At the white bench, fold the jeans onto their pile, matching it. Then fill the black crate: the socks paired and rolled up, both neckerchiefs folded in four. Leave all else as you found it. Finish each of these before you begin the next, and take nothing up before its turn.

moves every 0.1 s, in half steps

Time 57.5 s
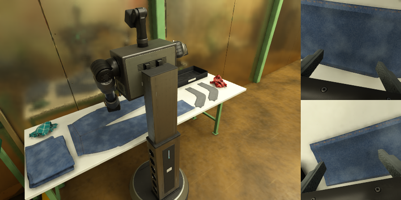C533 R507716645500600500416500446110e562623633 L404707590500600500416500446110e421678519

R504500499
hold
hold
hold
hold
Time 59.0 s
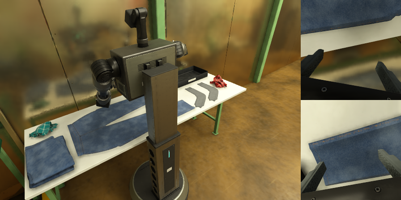C533 R507716645500600500416500446110e561623634 L395699619468588536405472485110e403671524

L489486591523570542500e408452516
L490504572517574540500e404444511
L483524548507578535500e401436506
L470546518496576530500e402430502
L450562482484572524500e402426496
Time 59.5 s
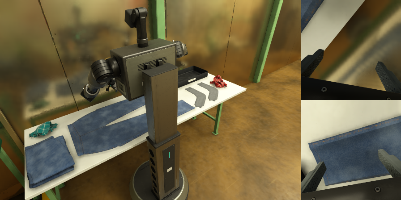C533 R507716645500600500416500446110e561623634 L390704632475575561427444539110e379656528

L425576448473564518500e405420490
L399580414463556511500e409416483
L378572387458542506500e419416479
L361560362453532501500e425416473
L354544343452520497500e432418472
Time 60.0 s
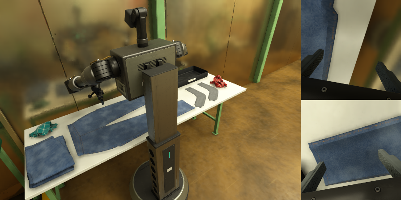C533 R507716645500600500416500446110e561622634 L362722607490591541455459579110e358636523

L357524335452510494500e441424469
L368506338455502492500e450432468
L387492350462494490500e460442469
L405484366467490490500e469450472
L426480387472490492500e479458476
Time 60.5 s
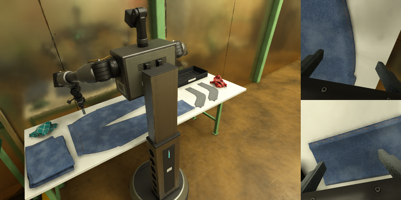C533 R507716645500600500416500446110e561622634 L332722570497600509452491587110e345620514

L446482410479490493500e483470483
L463486438486492494500e489478489
L482492465492496497500
L494496489
hold
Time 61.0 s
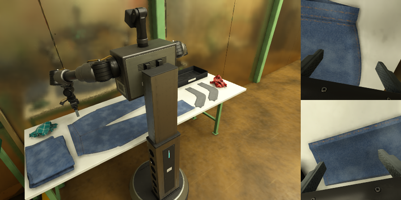C533 R507716644500600500416500446110e561623634 L326720559500600500448500585110e343615511

hold
L500500500
R500500500500500500496
R501500507500490500500
R501502518500476500492
R501504527500466500500
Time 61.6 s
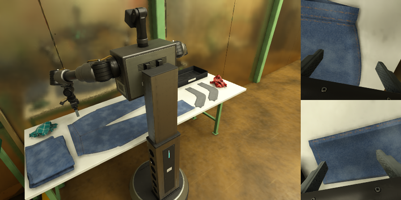C533 R507716646500600500420500440102e561622634 L326720559500600500448500585110e343615512

R503506528500464500495
R503506528500464500500
R501504527500464500496
R501504527500464500500
R501504527500464500496
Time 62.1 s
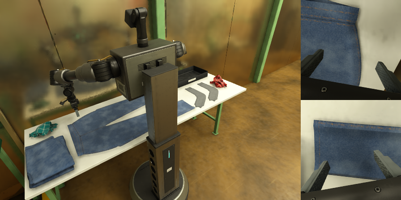C533 R508718653500600499443500418093e559621635 L326720559500600500448500585110e343615512

R503504528500464500500
R503504528501464501496
R503504528501464501500
R503504528500464500496
R503504528500464500500
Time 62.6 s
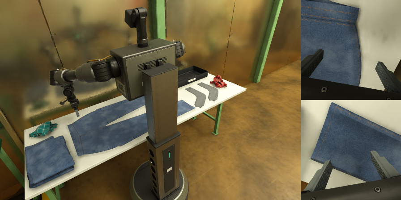C533 R509719661500600499473499404081e556620636 L326720559500600500448500585110e343615512

R501504527501464499496
R501504527501464499500
R503506528500464500495
R503504528500464500500e480490506
R503504528500464500496e477492506
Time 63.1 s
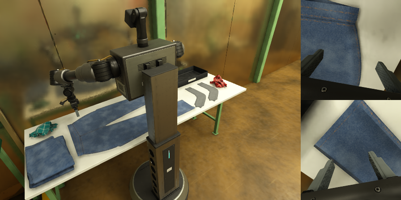C533 R509720668500600499505499400072e551619637 L326720559500600500448500585110e343615512

R503504528501464501500e480494506
R501506527501464501496
R503504528500464500500
R503504528501464499496
R503504528501464499500
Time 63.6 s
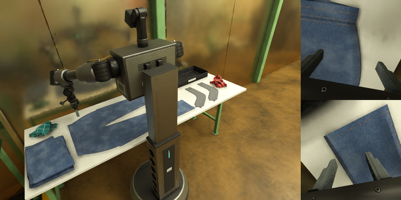C533 R510721675500600500536500407060e545618638 L326720559500600500448500585110e343615512

R501504527500464500500
R501502521500474500500
hold
hold
hold
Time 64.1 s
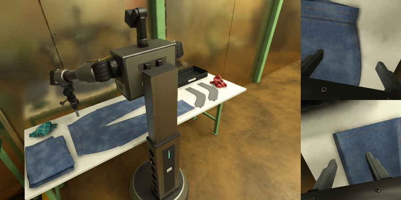C533 R510722679500600500552500415060e541618638 L326720559500600500448500585110e343615512

hold
R493514504 L504516504500500500487
R489526509500498500500 L507534510500500500474
R486534509 L510544513
R489536509 L506542511500498500467
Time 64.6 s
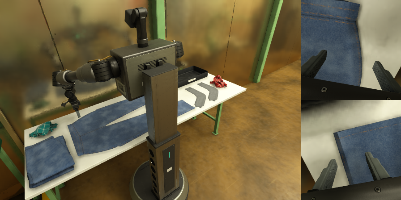C533 R508726680500600500553500415060e535622637 L327725561500600500448500585090e345619514

R490538507 L506542508
R494536506 L504542507500500500486
R496538504 L504542504500500500500
R499540501 L503542503
R500544500 L500542500
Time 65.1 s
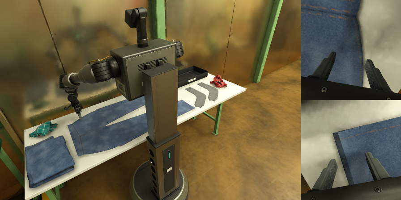C533 R507736681500600500553500415060e523631632 L328736562500600500447500585062e351627520

R500542500 L500542500
R499526501 L500526500
L500510500
hold
hold
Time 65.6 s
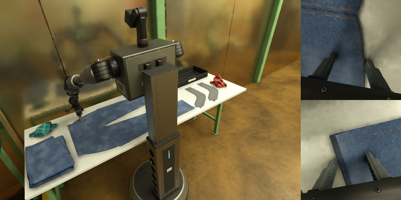C533 R507741681500600500553500415060e516639627 L328741562500600500447500585062e355632523

hold
R500502500500500500494 L500502500500500500492
L500502500
hold
hold
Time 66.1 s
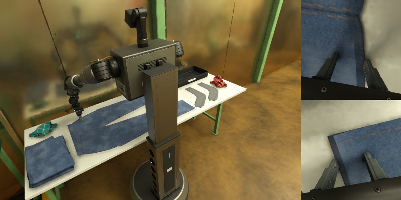C533 R507741681500600500553499415054e516639627 L328741562500600499447501585054e356632523

R499504501500500500493 L499502501501500501492
L499504501
R500504503501500501497
R500504503501500501500
hold
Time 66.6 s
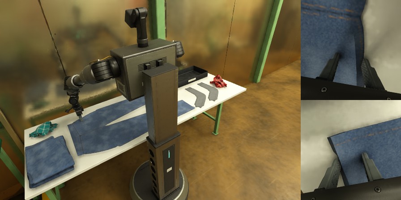C533 R507741681500600500553500415044e516639627 L328741562500600500447500585046e355632523

hold
hold
R500504503500500500494 L497504503500500500492
hold
L499504501
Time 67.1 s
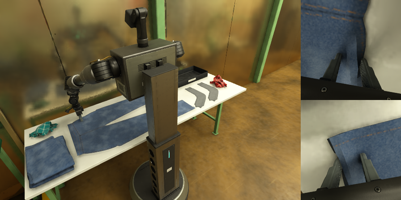C533 R507741681500600499553499415039e515640626 L328741562501600499447501585039e356633523

hold
hold
hold
R499504501503500500492 L499504501501500501492
hold
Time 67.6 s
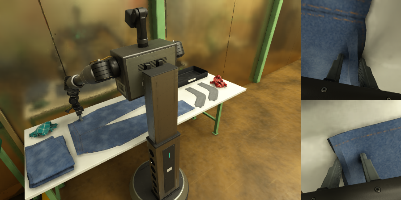C533 R507741681500600500553500415038e515639627 L328741562500600500447500585031e356632523

hold
R500504503500500500500
hold
hold
hold
R500504503500500500492 L496504501500500500492
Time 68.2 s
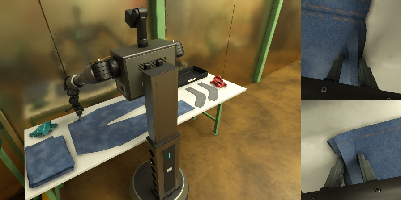C533 R507741681500600500553500415031e515639627 L328741562500600500447500585031e355632523

hold
hold
hold
R500504500501500501492 L499504501501500501492
hold
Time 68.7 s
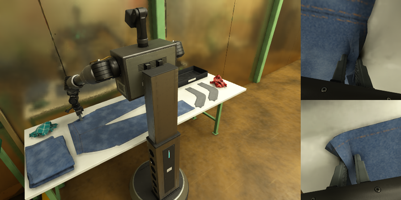C533 R507741681500600500553500415015e515639627 L328741562500600500447500585016e355632523

R500504503
hold
hold
hold
R501504501500500500493 L499506501500500500492
hold
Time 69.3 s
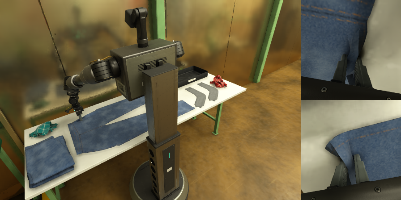C533 R507741681500600500553500415015e516639627 L328741562500600500447500585016e355632522

hold
hold
hold
hold
R499504501501500499495 L497506500500500500495
hold
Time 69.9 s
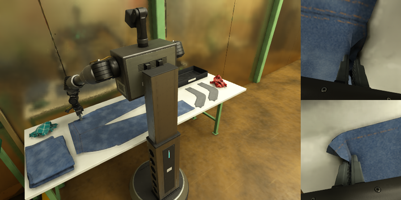C533 R507741681500600500553500415004e516639627 L328741562501600500447500585009e355632523

hold
hold
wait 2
R506492497e544470527 L499490499500500503500
R506472494501500501500e585446545 L500474497503500503500
R503456494504500504500e603442544 L501460496504498504500
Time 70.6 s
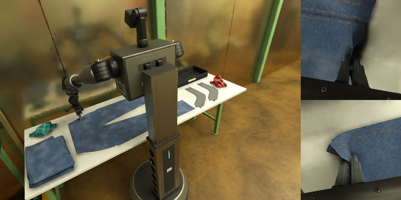C533 R507740681500600500553500415004e523634631 L328739562500600501448499585008e352630520

R506446492504500504500e596448531 L506452492506498503500
R508446486506500503500 L508450489506500503500
R508448486506500503500 L506456486506500503500
R508452486506500503500 L506458489507500504500
R511454486506500506500 L507458487507500504500
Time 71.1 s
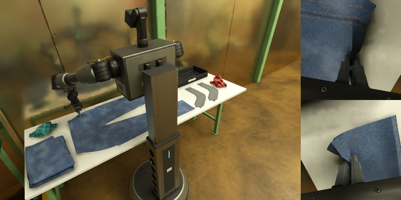C533 R508727677497600505553506415004e544623636 L330728560497600506447493585007e343621508

R514454483507500504500 L510458484506500506500
R517456477507500504500 L510456482506500506500
R517456475507500504500 L513458479507500504500e480470458
R518458476507500504500 L511462477506500503500e483472458
R518460476507500504500 L511464477507500504500e484474456
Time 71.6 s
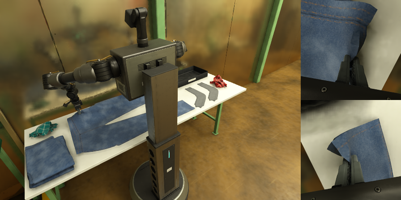C533 R512717672493599511552513416004e561617636 L333718555493599511448487584007e338614497

R520462475508500506500 L513466479507500504500
R520464472508500506500 L514466477507500504500
R521466470508500506500 L514468475507500504500
R523468469508500506500 L516470473508498506500
R523468469508500506500 L516470473508498506500
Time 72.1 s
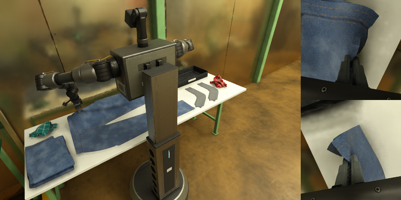C533 R516709664489598518552521417004e575612632 L337710549489598518448479583007e335609486

R524470467508500506500 L517472472508500506500
R524472467508500506500 L517474469508500506500
R517480475 L514482477506500503500
R510490487504500501500
hold
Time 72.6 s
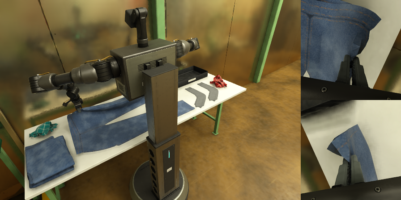C533 R521703657485596523551527418004e584610628 L341705544485596523449473581007e334607476

L497500500500500500500
R500498503
hold
hold
hold
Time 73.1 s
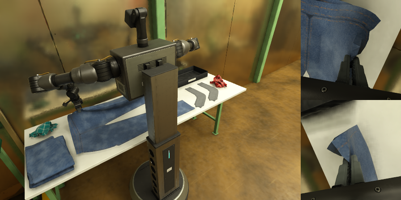C533 R521703658485596523551527418004e585609627 L340705544486596523449473582007e334607476

hold
hold
hold
hold
hold
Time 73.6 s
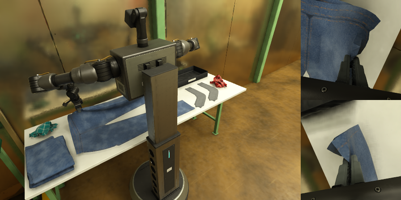C533 R521703658486596523551527418004e585609627 L340705544486596523449473582007e334607476

hold
hold
B499500500
B493500500
B481500500
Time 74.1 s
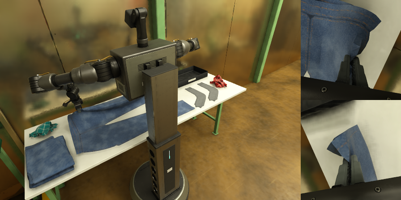C533 R521704657486596523551527418004e585609626 L341706543486596523449473582007e335607475

B467500500
B454500500
B446500501
B441500501
B440500500
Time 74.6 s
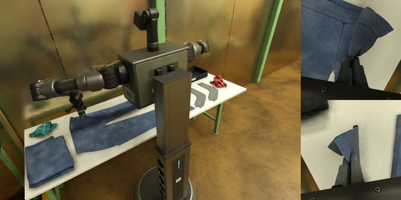C533 R537703633485596523551528419004e599609606 L356705519485596523449472581006e348607454

B441500500
B446500500
B455500500
B467500500
B480500500
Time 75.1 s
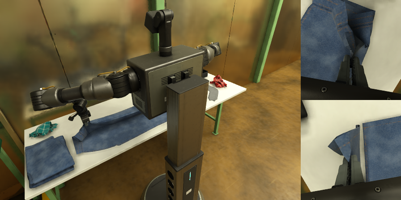C533 R550703612485596524551528419004e613609583 L370704498485596524449472581007e363607432

hold
hold
hold
hold
L503496494
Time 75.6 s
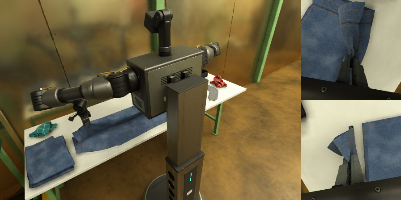C533 R550704613486596523551527418004e614610582 L369705499486596523449473582007e364607431

hold
hold
hold
hold
hold
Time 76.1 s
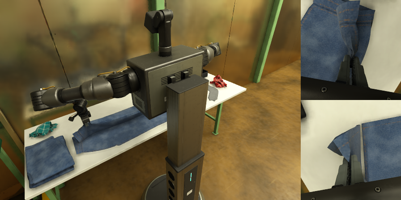C533 R550703613486596523551527418004e614610582 L369705499486596523449473582007e364607431

hold
hold
hold
hold
R500500500 L500500500
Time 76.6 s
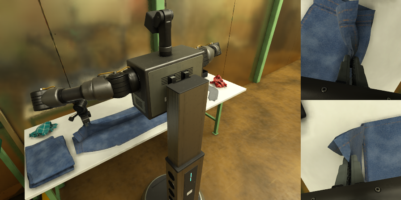C533 R550703612485596523551527418004e614609582 L370705498486596523449473582007e364607431

hold
hold
hold
hold
hold
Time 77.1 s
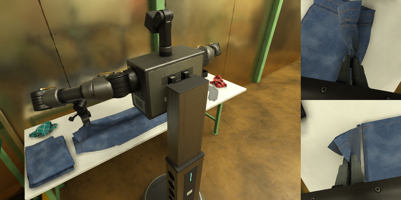C533 R550703612485596523551527418004e614610582 L370705498486596523449473582007e364607431

hold
hold
hold
hold
hold
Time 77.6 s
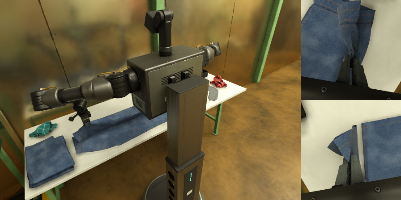C533 R550703612485596523551527418004e614610582 L370705498486596523449473582007e364607431

hold
hold
hold
hold
hold
